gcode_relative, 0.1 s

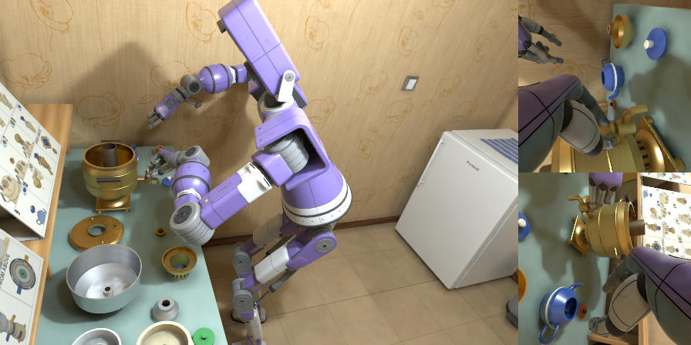R 511 -309 200, 62 -17 -76, 26 97 0, 27, tips 15 18 124, 15 75 126, 7 44 74, -10 40 66. L 479 -68 132, 79 16 -60, -22 98 -2, 5, tips 16 -33 124, 16 -60 125, 7 -45 62, -10 -43 56. Base. Camera 267 1000 909, -14 -82 -56, -99 6 16

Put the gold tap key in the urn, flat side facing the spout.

T1 G91 G1 X0.0 Y0.0 Z0.0 A0.0 B0.0 C0.0 S26.5
T2 G91 G1 X0.0 Y0.0 Z-1.7 A0.0 B0.0 C0.0 S0.0
